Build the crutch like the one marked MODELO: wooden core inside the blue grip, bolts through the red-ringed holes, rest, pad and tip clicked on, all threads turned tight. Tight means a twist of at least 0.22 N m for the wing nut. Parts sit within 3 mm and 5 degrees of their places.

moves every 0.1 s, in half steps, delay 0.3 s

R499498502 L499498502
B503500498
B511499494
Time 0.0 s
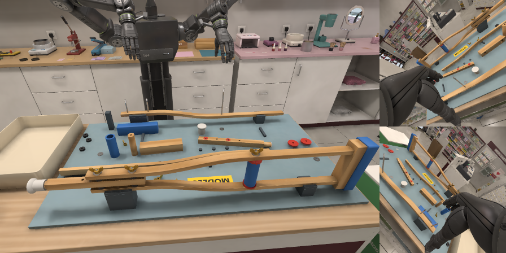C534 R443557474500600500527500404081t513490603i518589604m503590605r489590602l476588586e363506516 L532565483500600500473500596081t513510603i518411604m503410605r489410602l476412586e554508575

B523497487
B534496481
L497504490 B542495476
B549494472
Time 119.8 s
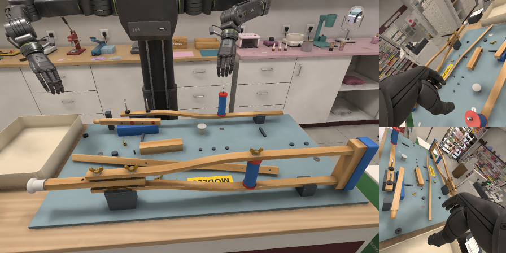C534 R381573425500600500574500432065t513502604i517580606m504580605r490579602l477579590e326517503 L530569449500600500527500596041t513488604i518434605m503434605r490434602l477432592e581516532

R572566535500546500500t500509499i500498500m500499500r500497500l500500498
R574568536498546499500t500499500i500501500m499500500r500499500
R572568535498546499500t500501500i500497500m500498500r500496500l500499500
R572568535498546499500t502518495i500485497m500491498l500498500
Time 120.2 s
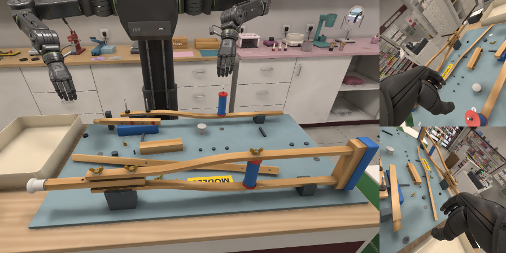C534 R391583429499600501557501418040t513514604i517566606m504566605r490567602l477565593e327520500 L530569449500600500527500596041t513488604i518434605m503434605r490434602l477432592e581516532

R573566533498546499500t500500501i500497500m500497500
R571564532498546499500t500496501i500501500e561572439
R567560531498544499500t499490502e565572443
R559554530498538499500e564566453
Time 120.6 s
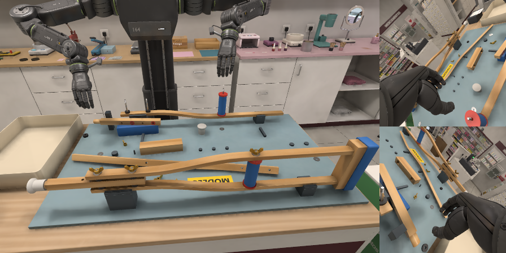C534 R403595435499600501533501406029t513520604i517561605m504562605r490564602l477565592e332528491 L530569449500600500527500596041t513488604i518434605m503434605r490434602l477432592e581516532

R547544523498530499500
R534532519500522500500
R517518511
R506508506500506500500
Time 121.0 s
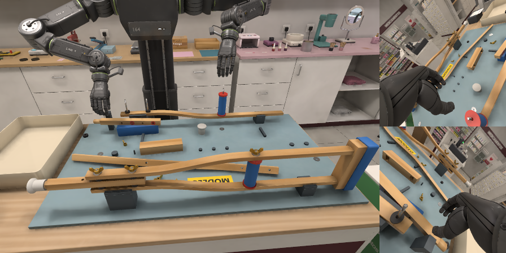C534 R415606440500600500507500400033t513517605i517562605m503562605r490563602l477565592e342540482 L530569449500600500527500596041t513488604i518434605m503434605r490434602l477432592e581516532

hold
hold
hold
R499498502
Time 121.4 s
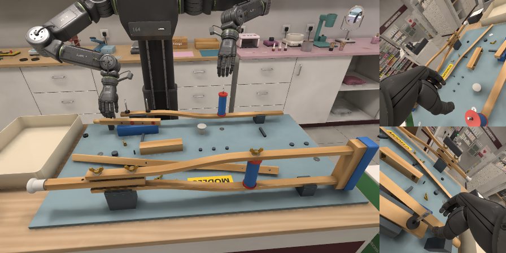C534 R420610442500600500497500400033t513516605i517562605m503562605r490563602l477565592e348546479 L530569449500600500527500596041t513488604i518434605m503434605r490434602l477432592e581516532

hold
R497510501
R494528500
R492538499
R493536502
R496530501
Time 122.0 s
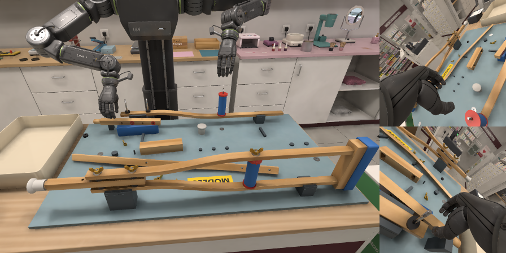C534 R419611442500600500497500400033t513516605i517562605m503562605r490563602l477565592e348546479 L530569449500600500527500596041t513488604i518434605m503434605r490434602l477432592e581516532

R497526501
R499518502
hold
hold
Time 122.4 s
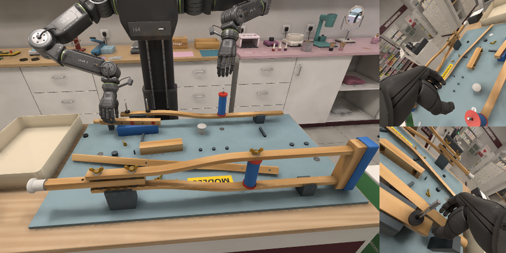C534 R418617441500600500497500400033t513516605i517562605m503562605r490563602l477565592e348548480 L530569449500600500527500596041t513488604i518434605m503434605r490434602l477432592e581516532

Rt500502500i500499500m500499500r500499500l500499500
Rt500508500i500494500m500493500r500493500l500494500
Rt500510500i500491500m500491500r500491500l500491500
Rt501517496i500492499m500496499r500494500l500494500
Rt500501500i500498500m500498500l500499500
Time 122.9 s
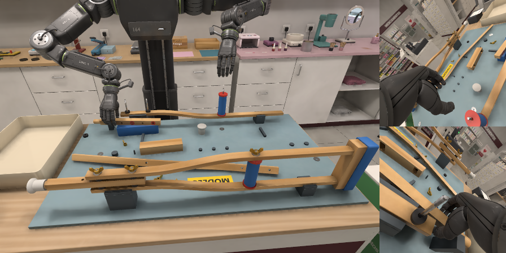C534 R419619441500600500497500400033t513517605i517562605m503562605r490563602l477565592e349549480 L530569449500600500527500596041t513488604i518434605m503434605r490434602l477432592e581516532

Rt501513496i500493498m500495498r500497499l500495500
Rt503531486i500481493m500488496r500494498l500494500
Rt507545469i499473487m501485493r500492497
Rt507545468i499473486m501485493
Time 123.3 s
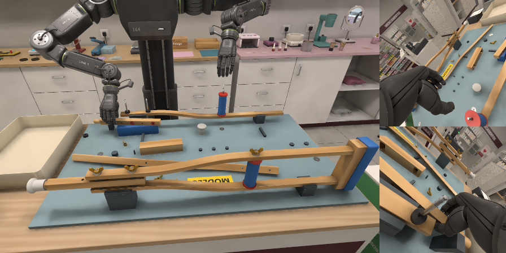C534 R419619441500600500497500400019t513525604i517556605m503557605r490556603l477557592e349549480 L530569449500600500527500596041t513488604i518434605m503434605r490434602l477432592e581516532

Rt507545468i498472486m501484493l501496499
Rt506544469i498471486
Rt505543470i499472486
Rt504540474i499475489m501486494r501494498
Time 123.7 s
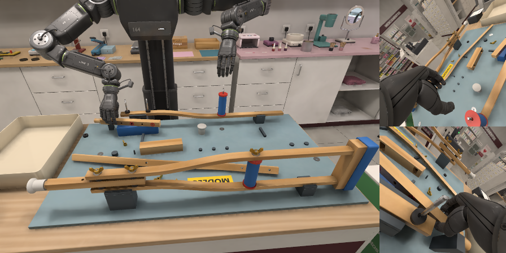C534 R419619441500600500497500400015t514527604i518555605m504554605r489554602l477553592e349549480 L530569449500600500527500596041t513488604i518434605m503434605r490434602l477432592e581516532

Rt503536480i499478491m500487495r501495499l501498500
Rt502532484i500480493m500489496r501496499
R499496504t501527487i500482494m500490496
R497490501t500525489i500484494
R498480499t499523490m501491496r500497499l500498499
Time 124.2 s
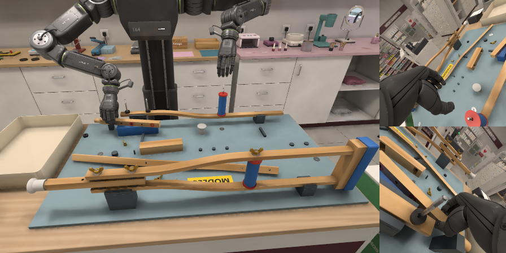C534 R419619441500600500498500400016t514527604i516555605m503555605r490554602l477552592e349549480 L530569449500600500527500596041t513488604i518434605m503434605r490434602l477432592e581516532

R500470500t500524490m501491497
R500462500t501528487i500482493r500497499
R500456500t502534483i500479492m500489496r500496499e493478491
R499450497t502535481l501499500e493474491
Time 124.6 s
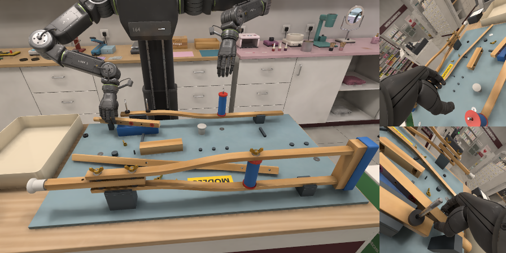C534 R418617441500600500498500400016t514526604i517555605m503554605r490553602l477552592e348549480 L530569449500600500527500596041t513488604i518434605m503434605r490434602l477432592e581516532

R499450497t502535482e493474491
R499454497t501534483i496480492m501490496
R498462499t501532484i496481492m501491496
R499472502t500530486i498482493r501497499
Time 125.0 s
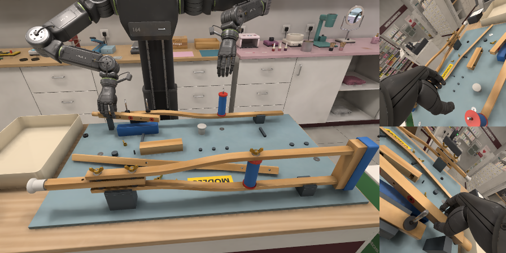C534 R419610441500600500497500400016t514525604i521554605m503554605r489553602l477552592e347546479 L530569449500600500527500596041t513488604i518434605m503434605r490434602l477432592e581516532

R499484502t500529487i501482494
Rt500528487
Ri498483494m501492497l499499500
Rt500527488r500498500
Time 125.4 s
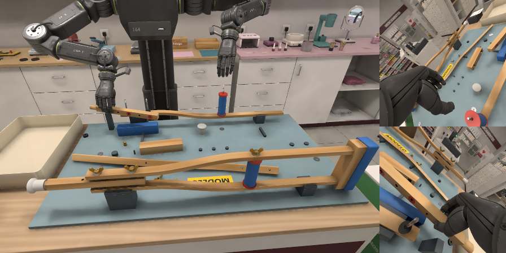C534 R418604440500600500497500400016t513525604i518554605m503553605r490553602l478551592e346543479 L530569449500600500527500596041t513488604i518434605m503434605r490434602l477432592e581516532

Rt500526489i499484494m500493497
hold
Rr500497499
hold
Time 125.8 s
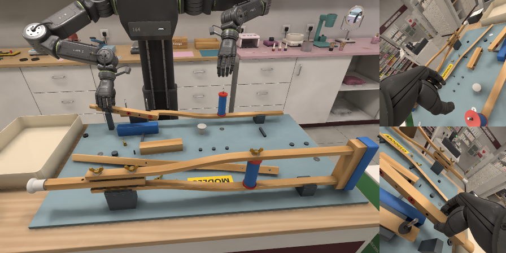C534 R419603440500600500497500400016t513525604i517554606m504554605r490553602l477551592e346542478 L530569449500600500527500596041t513488604i518434605m503434605r490434602l477432592e581516532

R496498501
hold
hold
hold
R499500504
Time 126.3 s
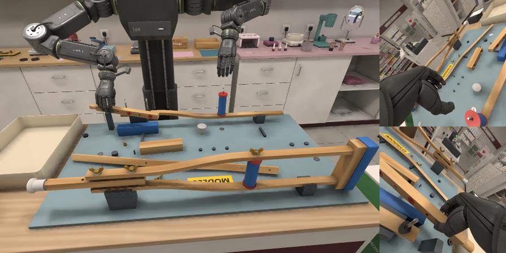C534 R419603440500600500497500400016t513525604i518554606m503554605r490553602l477551592e346542479 L530569449500600500527500596041t513488604i518434605m503434605r490434602l477432592e581516532

hold
Lt500499500i500501500m500501500r500501500
R499492502 Lt500495500i500502500l500501500
R499482502 Lt500499500i500501500m500500501l500499500
R501468498 Lm500501500l500501500
R503458492496500499500
R507456475494500498500
